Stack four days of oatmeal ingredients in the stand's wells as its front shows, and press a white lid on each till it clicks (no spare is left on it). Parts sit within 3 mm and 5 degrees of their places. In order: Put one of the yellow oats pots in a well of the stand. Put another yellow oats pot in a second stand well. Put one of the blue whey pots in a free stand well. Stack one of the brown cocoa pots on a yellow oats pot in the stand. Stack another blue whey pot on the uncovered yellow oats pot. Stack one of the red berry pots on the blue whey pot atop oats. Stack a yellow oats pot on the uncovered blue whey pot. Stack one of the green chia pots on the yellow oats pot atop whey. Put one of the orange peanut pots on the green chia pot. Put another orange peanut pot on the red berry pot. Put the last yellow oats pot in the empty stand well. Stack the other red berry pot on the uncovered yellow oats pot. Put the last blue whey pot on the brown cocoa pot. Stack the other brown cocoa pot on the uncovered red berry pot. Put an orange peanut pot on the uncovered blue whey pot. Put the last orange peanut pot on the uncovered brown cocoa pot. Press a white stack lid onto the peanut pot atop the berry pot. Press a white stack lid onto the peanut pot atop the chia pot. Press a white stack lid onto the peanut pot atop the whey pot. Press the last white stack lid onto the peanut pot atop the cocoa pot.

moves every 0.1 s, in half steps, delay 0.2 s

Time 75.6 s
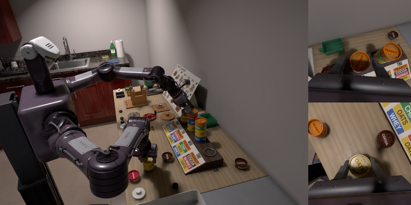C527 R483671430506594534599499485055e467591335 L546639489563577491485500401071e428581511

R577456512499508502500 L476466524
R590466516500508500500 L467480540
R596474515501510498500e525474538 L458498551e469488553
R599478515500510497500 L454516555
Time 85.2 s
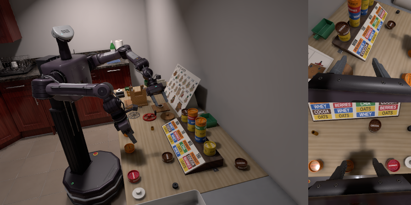C527 R464653451533594509528500404071e366579457 L503647529538577449420500440071e438581630

hold
hold
R497500497500500497500 L499496513500498500500
R498500493501502496500 L503490527
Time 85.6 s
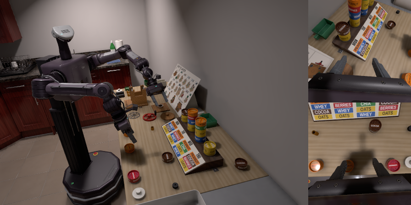C527 R464653452533594509528499404071e366579457 L503647530539577448420500440071e438581630

R499502486502502494500 L509484548502494501500
R500504476504504490500 L513480567502492501500
R499508465503506484500 L518474582502490501500
R499510456503506481500 L520470595503488503500
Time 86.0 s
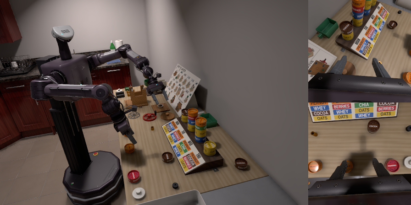C527 R464654450536593510527500404071e365580456 L504645535539577450421500438071e437580634

R500514449504506480500 L521468601503486503500
R501516445507506477500 L521468601503486503500
R501520442506508476500 L522468602503486503500
R502520440504508474500 L522468602503486503500
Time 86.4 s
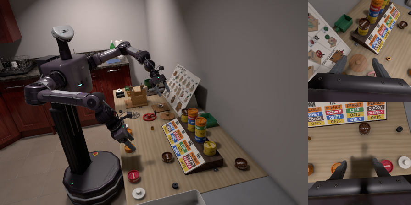C527 R465656440548587511522499403071e358585452 L509639555543578455427500431071e435577647

R502522440504508474500 L522468602502488504500e480486538
R501526442504508477500 L521470604502488504500e481486534
R501526448503508479500 L521470604503486503500e482488529
R500524457503506481500 L522470602503486503500
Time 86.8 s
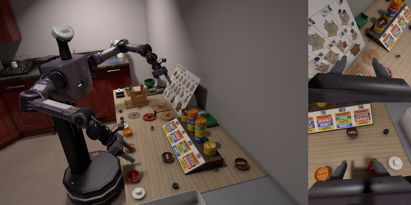C527 R465663424566574510516500401071e351594449 L516631580545580462436500423071e429573661

R498526469502504486500 L522468602503486503500
R499524480501502490500 L522468602503486503500
R498518490500502494500 L521470604502486504500
R498510496 L521470604500486503500
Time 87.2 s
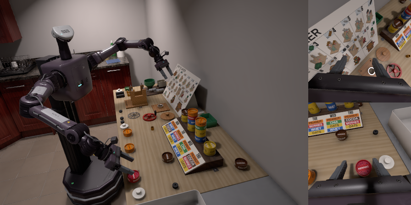C527 R466668416574566509512500401071e350598449 L520625600547582467443500418071e426572666

R498502499 L521468604502486501500
R499500502 L521468604503486503500
L521470601502486504500
L521474601502486504500
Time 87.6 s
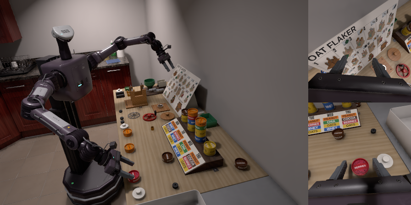C527 R466671414576564509511500401071e351600449 L526618625549583474453500412071e422570670

L521484604503486503500
L521496604503486503500
L519510602503486503500
L517522592502488501500e529514459
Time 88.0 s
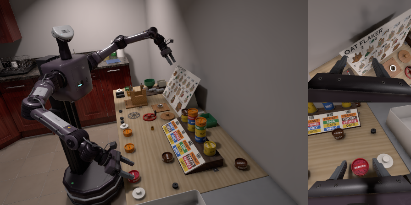C527 R466671414576564509511500401071e351600449 L532613648549585480463500407071e424568665

L511542569502490501500e524526476
L507562543502494501500e514532499
L502584528e504538520
L500598518500498500500
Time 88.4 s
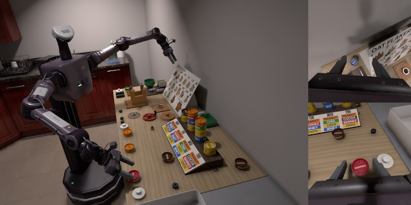C527 R466671414576564509511500401071e351600449 L536619664548586485470500405071e428571661

L499604513
L498604509500498500500
L496602505
L496598502
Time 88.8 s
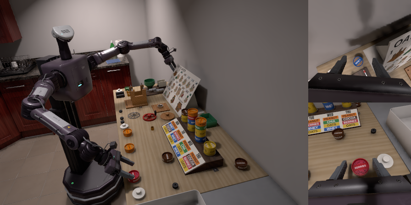C527 R466671414576564509511500401071e351600449 L537643669548587486472500404071e428583669

L497586500
L496570502
L496548502
L497528500
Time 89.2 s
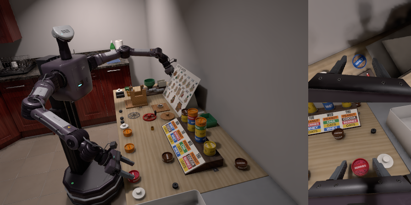C527 R466671414576564509511500401071e351600449 L537664669548587486472500404071e428592670

L496512499
hold
hold
hold
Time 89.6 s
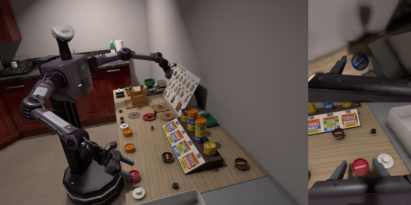C527 R466671414576564509511500401071e351600449 L537670669548587486472500404071e429594670

hold
hold
R499498502 L495496496
hold
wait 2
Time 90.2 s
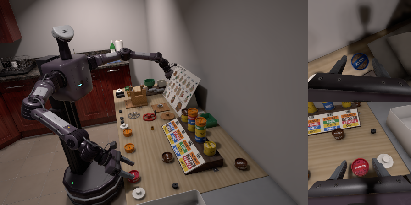C527 R466671414576564509511500401071e351600449 L537669669548587486472500404071e428594670

R496506502501500498500 L497508500
R496518502 L498518499
R497526500 L497524497
R499530502 L496528499
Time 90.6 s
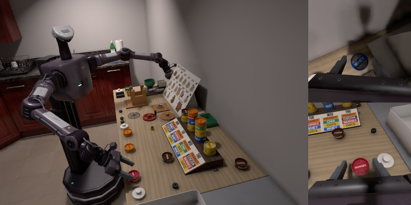C527 R465673414576564509511500401071e351601449 L537671669548587486472500404071e428594670

R499524502 L496522502
R497516503 L496514502
L496506502
hold
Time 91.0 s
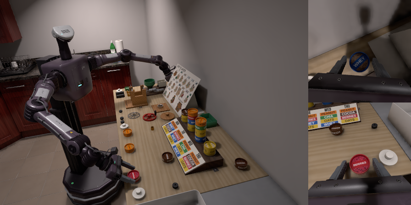C527 R466679414576564509512500401071e353604450 L537676669548587486472500404071e429597669

R497498500 L496498499
R497498500500500500480 L496498499501500498480
hold
hold
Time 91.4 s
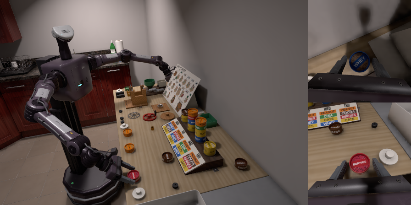C527 R466679414576564509511500401071e353604450 L537677669548587486472500404071e429597669

hold
hold
hold
R499496502500500500495 L497496500
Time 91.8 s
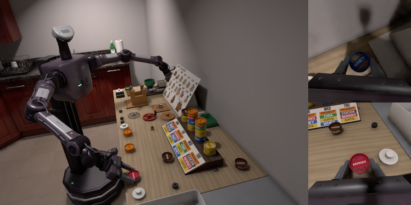C527 R466679414576564509511500401054e353604450 L537677669548586487472501404055e429597669

R499492502 L497488500498500499495
R497486503 L497478500
R497474503 L496460502
R500464506 L493442499
R507458517 L487426499
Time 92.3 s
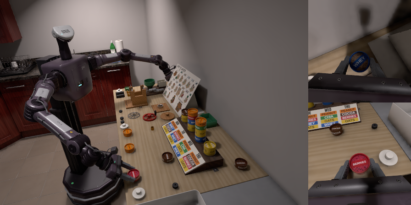C527 R466677414576564509511500401054e352603450 L537672669549586486472500404055e428595671

R515458529 L479420503
R525462544 L462426504
R532468552 L444438506
R533474556 L430448507
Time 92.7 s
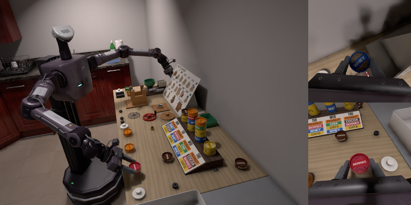C527 R470668420576564509511500401054e351599449 L533656669549586486472501404055e423587677

R530480551 L424454508499500502500
R525488544 L430462507
R519492533e520492507 L441472504
R513494522 L459480501
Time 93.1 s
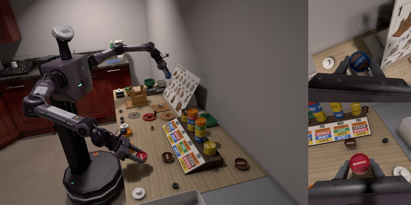C527 R476664430576564509512500401054e353598450 L519646671549586486473500404055e412585688

R508496512 L475488502
R502500507 L486494501
hold
hold
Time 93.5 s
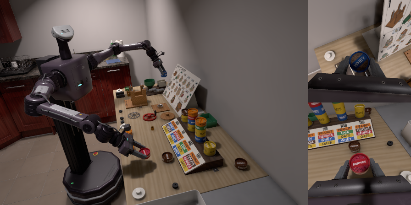C527 R479663434576564509511500401054e355597450 L511643671549586486472500404055e404587694

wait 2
B500499500
B502494503
B506486507
R498500496 B511475512
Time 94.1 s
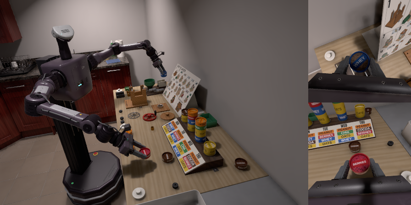C527 R479663434576564509511500401054e355597450 L511643671548586486472500404055e404587694

B515465517
B519457521
B522450524
B524446526
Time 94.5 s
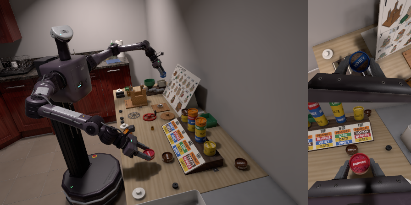C527 R488663427576564512516500401054e365597435 L509643666549586488477500403055e401587681

B525443528
B526442529
B526442529
B525445528
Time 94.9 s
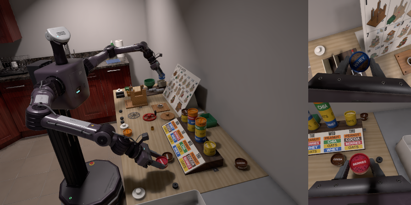C527 R502663416575564518523500403054e377597417 L506643655550586492484500401055e397587665

B523449525
B520455522
B516463519
B512472515
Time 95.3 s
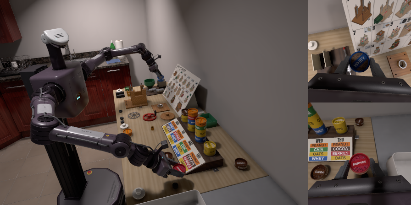C527 R520664403573564524531501405054e395597395 L504643642550586496492500400055e394587643

B508481510
B504491504
hold
hold
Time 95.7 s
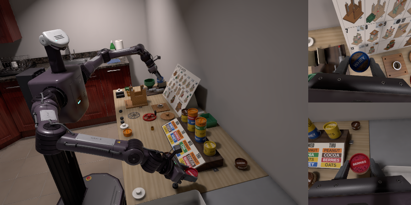C527 R531664398572564528536501407054e406597383 L503643636550586499497500400055e393587631

hold
hold
hold
hold
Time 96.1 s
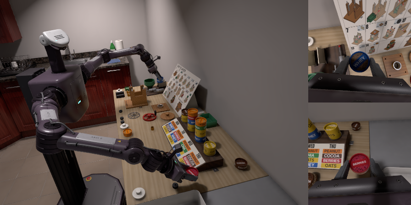C527 R530663399572564528536500407054e406597383 L503643637551586498497500400055e393587631

hold
hold
R503492508
R510486519500502500500
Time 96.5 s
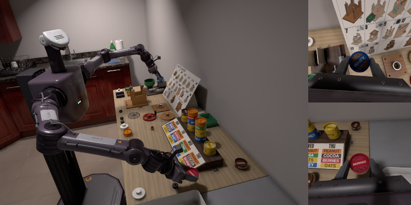C527 R531663398572564528536500407054e407597383 L503643636550586498497500400055e394587631

R519478533
R528470546500504500500
R539462558500506500500
R547456571500506500500
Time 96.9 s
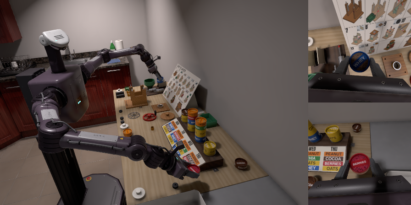C527 R534660404572564527535500406054e410596386 L503643636550586498497500400055e394587631

R549454575498506499500
R549454578498508499500
R549464578500508500500
R549476578500506500500
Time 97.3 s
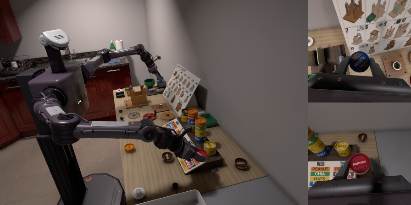C527 R545651419573564523530500405054e421593394 L503643636550586498497500400055e394587631

R544494568500506500500
R533510553500506500500
R520516531
R508516515
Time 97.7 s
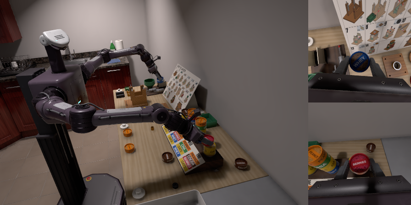C527 R556648436574564519525500403054e432593407 L503643636550586498497500400055e393587631

R500508503
R496502499
hold
hold
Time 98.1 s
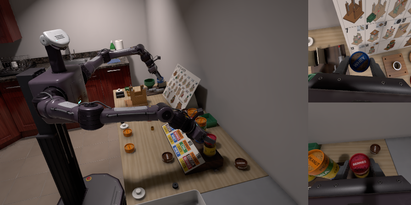C527 R559651439574564519524500403054e433594410 L503643636550586498497500400055e393587631

hold
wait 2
R495498496
hold
hold
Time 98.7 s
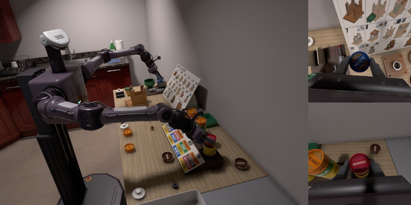C527 R559651439574564519524500403054e433594410 L503643636550586498497500400055e393587631

R497498497
hold
R497502497
R497510497501500498500
R497516497
R497518497
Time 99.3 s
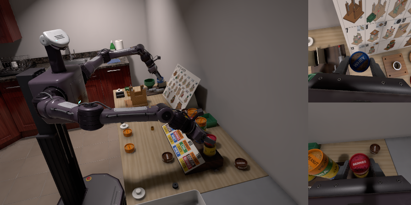C527 R559652439574564519524500403054e433595410 L503643636550586498497500400055e393587631

R497514497
R497510497
R497506497500502500517
hold
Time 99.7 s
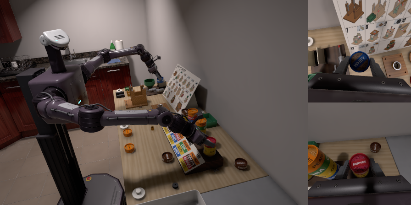C527 R559655438575564519524500403054e433596410 L503643636550586498497500400055e393587631

hold
hold
hold
hold
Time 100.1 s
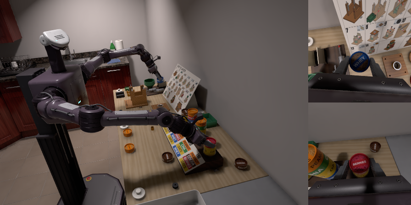C527 R559656438575564518524500403064e433597410 L503643636550586498497500400055e393587631

R496494499 L499496492
R496488499 L503494481
R497480497 L508490464500502500500
R494472498 L515486444500504500500
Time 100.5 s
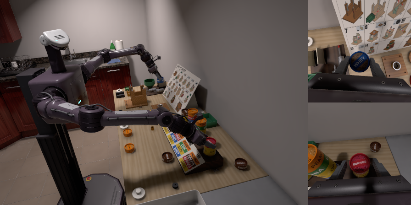C527 R559655439575564518524500403071e433596410 L503643635550586498497500400055e394587631

R489466498 L521482425500506500500
R483464498 L525480408500506500500
R473472500 L528480399500506500500
R462484501e484488475 L530480396500506500500
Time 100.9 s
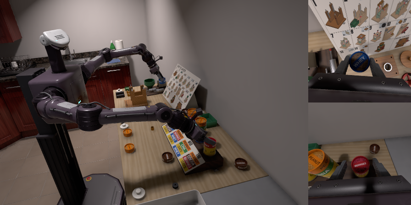C527 R557648439575564518523500403071e432593407 L508640619550586496493500400055e399584629

R451500502e475490468 L530482396500506500500
R443512501 L529482395500506500500e556476461
R438522501 L527486396500506500500e557476457
R432526504 L530486396500506497500e557478454
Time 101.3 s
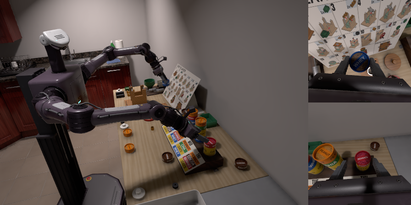C527 R547648439575564518523500403071e425591399 L515636596549587494489500401055e410579622

R429530504500498500500 L530490396500506497500
R429530504 L529492398500506500500
R429532504500500500500 L529494398500506500500
R432532504 L530498396500506500500
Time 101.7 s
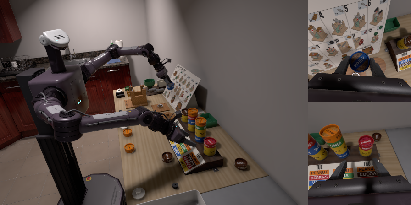C527 R532654440575564519524500403071e416593390 L522634573550586492484500401055e421575612

R432532504 L530500399500506500500
R432534504 L530502399500506500500
R438532507 L529502398498506499500
R445532505 L529506398498508499500
